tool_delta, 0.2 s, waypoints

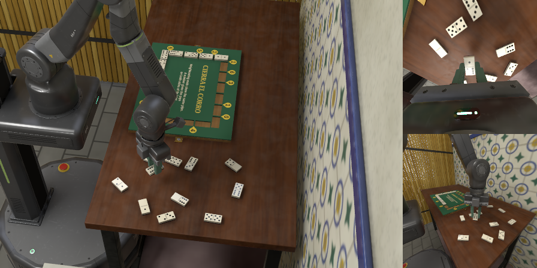R -118 1304 1021, 0 100 0, 59 0 -81, 23. Base. Camera 1373, 1 75 66, 100 -1 0

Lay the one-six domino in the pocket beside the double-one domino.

R543474487500500492492 B500500500
